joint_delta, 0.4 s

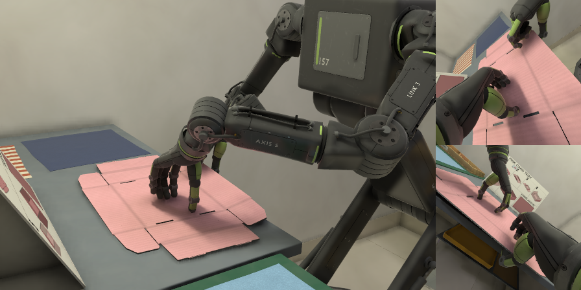R joints 8 37 -49 130 -22 -62 57, 418 -102 17, 46 8 -88, 87 16 47, 29, tips 16 16 107, 16 76 108, 6 44 74, -10 40 66, -21 39 60. L joints 55 16 -53 71 77 -73 -49, 525 9 20, 1 -1 -100, -6 100 -1, 61, tips 16 -8 124, 21 -84 125, 4 -84 125, -12 -86 121, -27 -88 109. Torso joints 372. Base. Camera 981 828 438, -53 -79 -31, -84 54 3

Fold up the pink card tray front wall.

R527498510515540473477498t500502498i500499499m500500500r499500500l500501500 L497499498496498501497499t499499500i500500500m500499501r500500500l500500500 B500500500
